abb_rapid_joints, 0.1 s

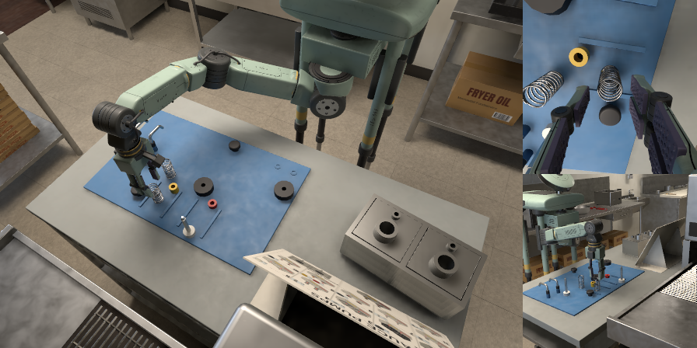R joints 68 106 -80 70 -77 105 -94, 735 -305 996, 0 0 -100, 99 17 0, 45. Torso joints 615. Base. Camera 1031 275 1774, -49 -33 -81, -50 86 -5
MoveAbsJ [67.9,106.4,-79.7,70.4,-77.5,104.7,-94.0], vmax, fine, tool0;
g_MoveTo 45.5;
Set_torso [615.0];
Set_base [0.0,0.0,0.0];

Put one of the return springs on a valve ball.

MoveAbsJ [68.6,105.3,-80.2,72.3,-78.0,103.5,-93.2], vmax, fine, tool0;
Set_base [0.0,0.1,0.0];
